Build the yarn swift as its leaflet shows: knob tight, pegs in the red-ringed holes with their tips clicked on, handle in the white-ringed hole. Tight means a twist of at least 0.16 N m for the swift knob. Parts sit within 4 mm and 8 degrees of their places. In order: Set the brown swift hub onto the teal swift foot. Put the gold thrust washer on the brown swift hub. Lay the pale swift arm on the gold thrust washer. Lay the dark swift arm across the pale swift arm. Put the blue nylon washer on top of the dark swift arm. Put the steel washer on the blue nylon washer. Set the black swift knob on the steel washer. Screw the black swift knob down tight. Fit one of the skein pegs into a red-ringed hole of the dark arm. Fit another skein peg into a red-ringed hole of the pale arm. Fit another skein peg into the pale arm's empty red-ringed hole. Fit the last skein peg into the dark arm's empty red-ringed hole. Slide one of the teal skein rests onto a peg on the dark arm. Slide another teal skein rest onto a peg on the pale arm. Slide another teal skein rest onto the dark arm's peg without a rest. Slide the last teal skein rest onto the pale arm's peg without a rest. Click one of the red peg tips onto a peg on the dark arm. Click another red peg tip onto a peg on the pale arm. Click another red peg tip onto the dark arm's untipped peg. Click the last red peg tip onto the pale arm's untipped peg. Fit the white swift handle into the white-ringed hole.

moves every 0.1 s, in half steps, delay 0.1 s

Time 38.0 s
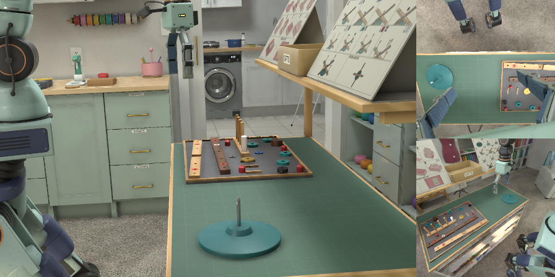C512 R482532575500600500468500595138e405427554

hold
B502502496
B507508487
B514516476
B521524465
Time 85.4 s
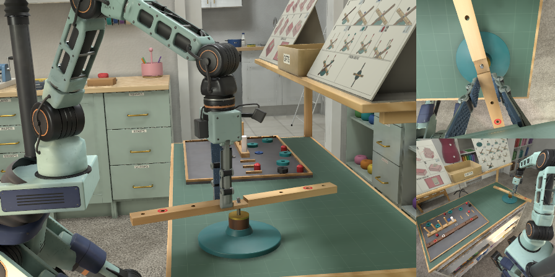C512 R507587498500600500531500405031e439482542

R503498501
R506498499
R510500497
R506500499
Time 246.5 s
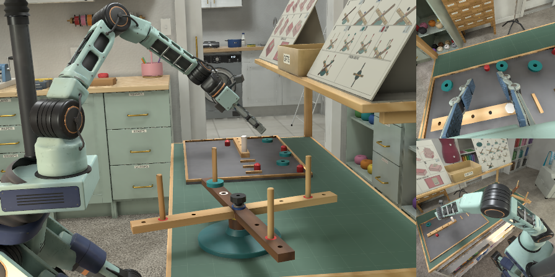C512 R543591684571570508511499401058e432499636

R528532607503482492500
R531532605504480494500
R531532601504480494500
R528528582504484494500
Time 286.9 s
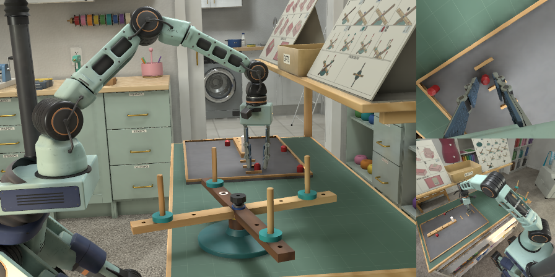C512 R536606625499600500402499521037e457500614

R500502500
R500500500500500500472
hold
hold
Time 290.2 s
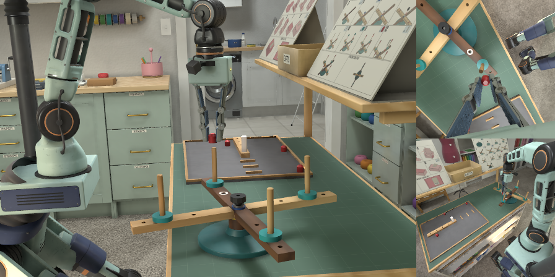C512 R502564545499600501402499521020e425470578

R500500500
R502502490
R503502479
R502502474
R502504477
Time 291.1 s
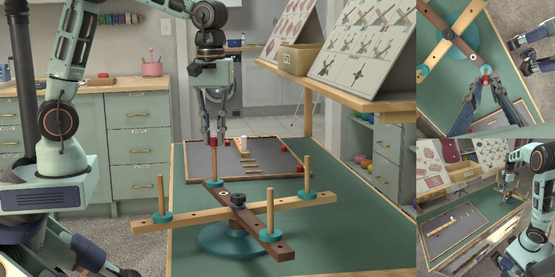C512 R503565539499600501402499521020e428471577

R500518500
R500520500
R500520500
R500518500
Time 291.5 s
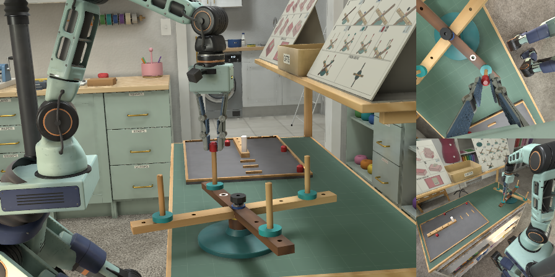C512 R503568539499600501402499521020e429472577

hold
R500512500
hold
hold
R500498500
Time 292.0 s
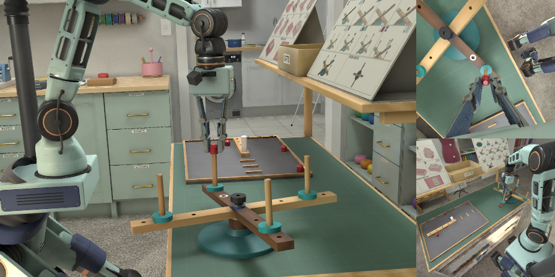C512 R503569539500600501402500521020e430472577

R500484500
R500472500
R499470503
R499482512
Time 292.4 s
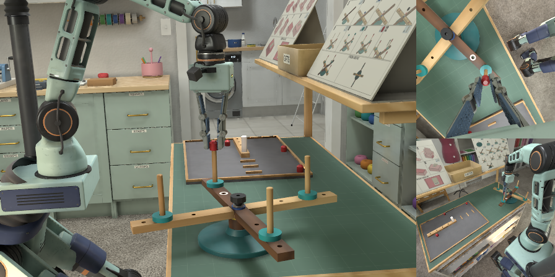C512 R503566539499600501402499521020e428471577

R499494521
R498500523
R498500523
R498500514
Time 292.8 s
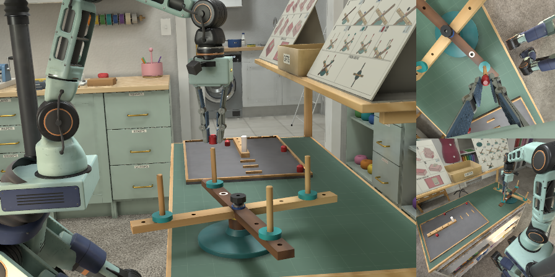C512 R503564543499600501402499521020e426471577

R500500504
hold
hold
R500500500
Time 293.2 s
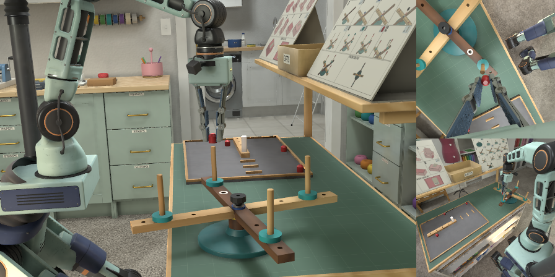C512 R502564545499600501402499521020e425470578

hold
hold
hold
hold
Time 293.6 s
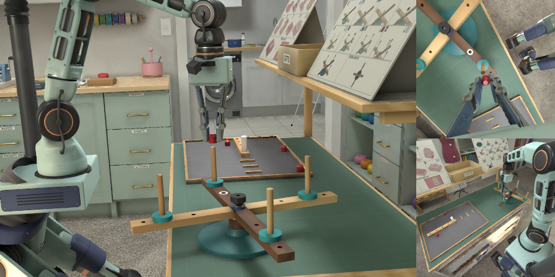C512 R502564545499600501402499521020e425470578

hold
R499502485
R498504470
R499504476
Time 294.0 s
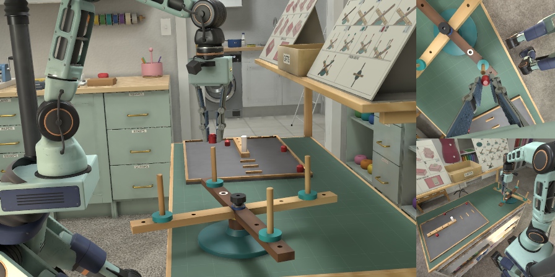C512 R502564543499600501402499521020e426471577

R498504492
R500508500
R501514502
R501520502
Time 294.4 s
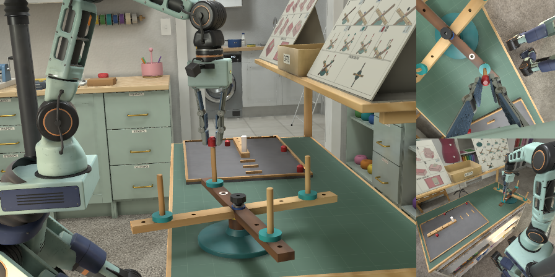C512 R502565541499600501402499521020e427471577

R498522501e506504508
R499520498
R500516500
hold
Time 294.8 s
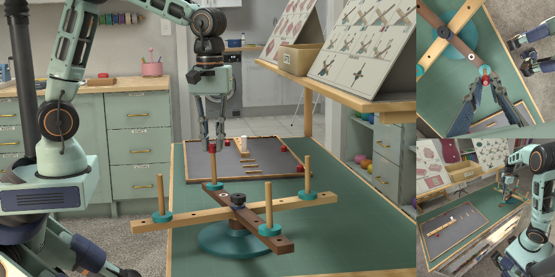C512 R502569541499600501402499521020e429472578

hold
hold
R500512500
R502520499
R501522497
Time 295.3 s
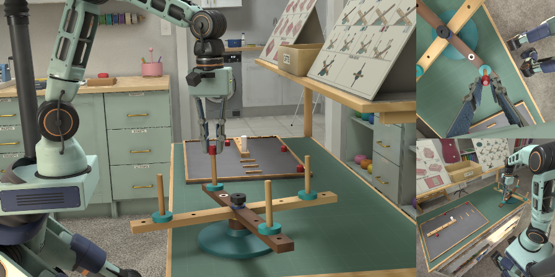C512 R502571541500600501402499521020e429472578

R499518498
hold
hold
hold
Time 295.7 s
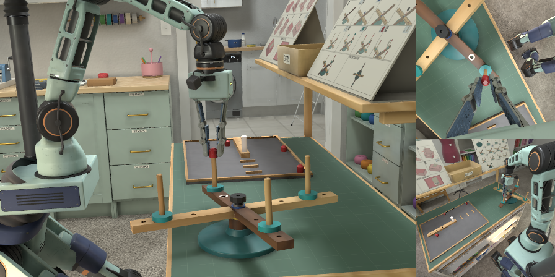C512 R502572540500600501402500521020e430472578

R499502498
R499490498
R499484498
R499484498
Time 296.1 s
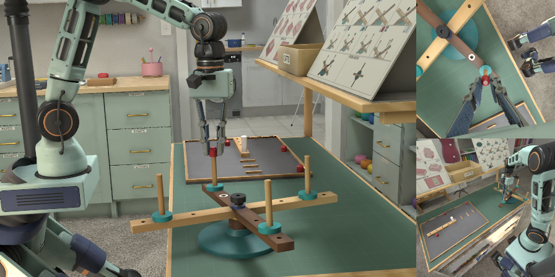C512 R502571540500600501402499521020e429472578

R500488500
R500494500500500500515
hold
hold
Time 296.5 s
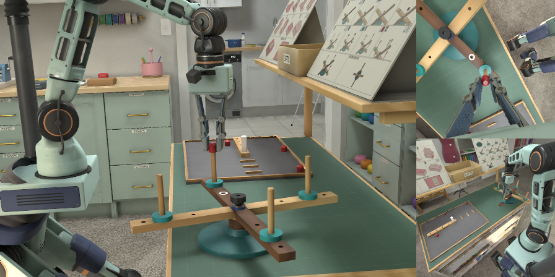C512 R502569540499600501402499521020e429472578

hold
R500498500
R502480504500498500500
R505460511497496499500
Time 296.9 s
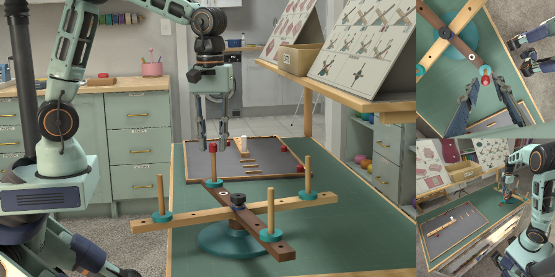C512 R502568540499600501402499521035e429472578

R514448527494488501500
R525450545492480502500
R535468561487472502500
R542490569485468501500
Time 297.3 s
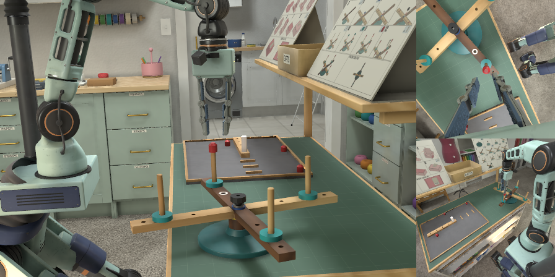C512 R505559546499600497401500512035e426471578

R545506571485466501500
R545516567486466498500
R545526562485464497500
R547530557485466497497e521512536
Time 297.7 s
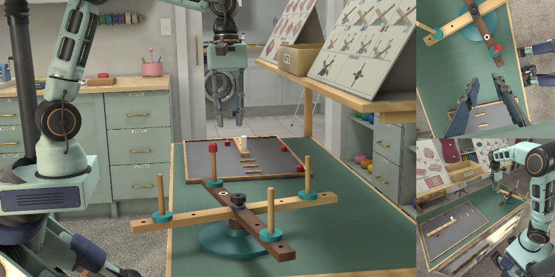C512 R514559560501599485401499487035e429472584

R548534554484466495500
R549538556484466495500
R547540552485466492500
R549542551485466492500
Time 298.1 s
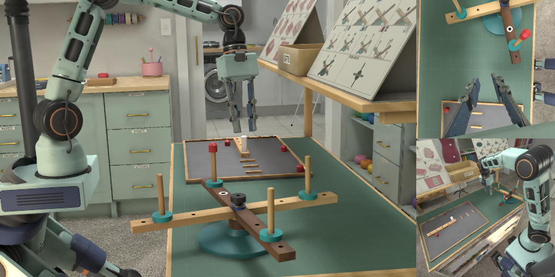C512 R524566573509596475407499462032e433475592

R549542551486466489500
R551542551486466489500
R551542551487466488500
R551542551487466488500
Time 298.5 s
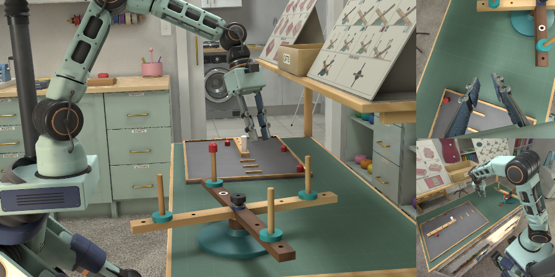C512 R536576585525591468422499438032e439480601

R549540551488466486500
R550538553490466485500
R551538552490466485500e513524538
R551538552490466485500e514528540
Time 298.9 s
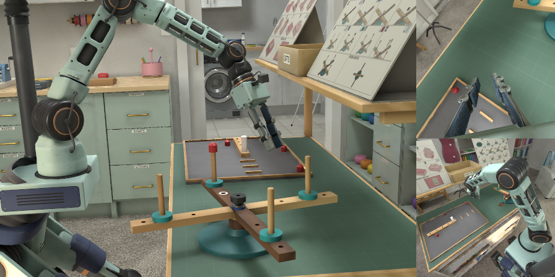C512 R546584595540586468438500422032e441483606

R552538554492466484500e515528537
R551538552494466483500e516530537
R553538551494466483500e516534539
R551536551494468483500
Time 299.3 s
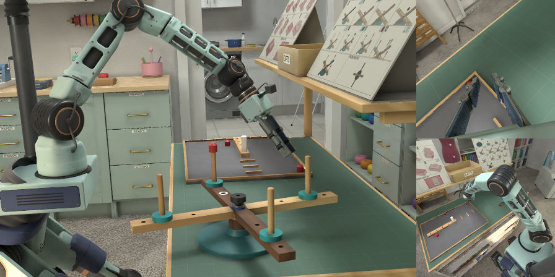C512 R557592607556579475459500409032e445490614

R541528542497474486500
R528520528499480489500
R513508512499490494500
hold
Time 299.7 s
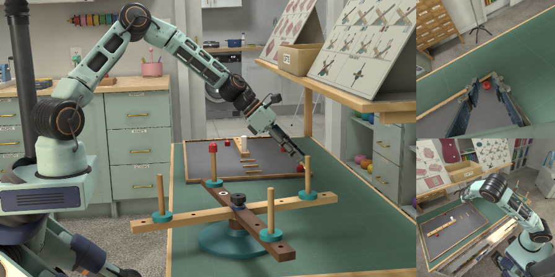C512 R566599616568572485478500402032e448497621

R501500497
hold
hold
hold
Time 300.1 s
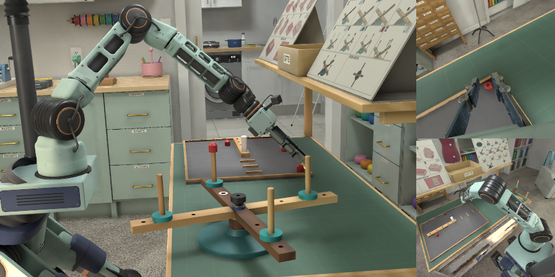C512 R566599616569571485479500402032e448497622

R500512500
R499524498
R501528497
R501524497
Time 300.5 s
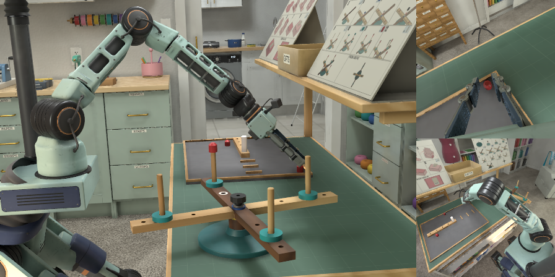C512 R566603616569571485479500402032e448499623

R500520500
R500514500
R500508500
hold
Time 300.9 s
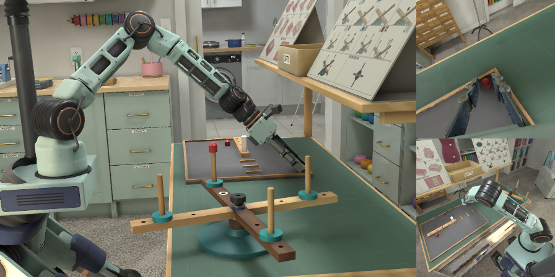C512 R566606616569571485479500402032e450502626

hold
R500500500500500500477
hold
hold
hold
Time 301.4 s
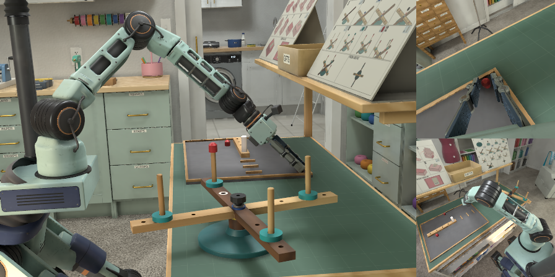C512 R566607616569571485479500402024e450502626

hold
hold
hold
hold
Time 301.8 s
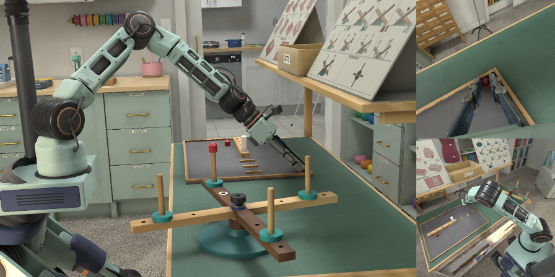C512 R566607616569571485479500402019e450502626

R497482490500502500500
R495462478500504500500
R489448452500512500500
R486442424500520500500
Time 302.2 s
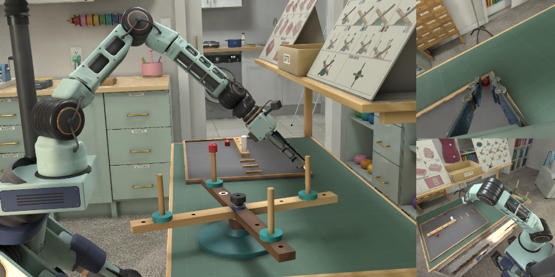C512 R565601613569571484477500403019e449499624

R481446411500522500500
R480452404500524500500
R480458400500526500500
R480458400500526500500
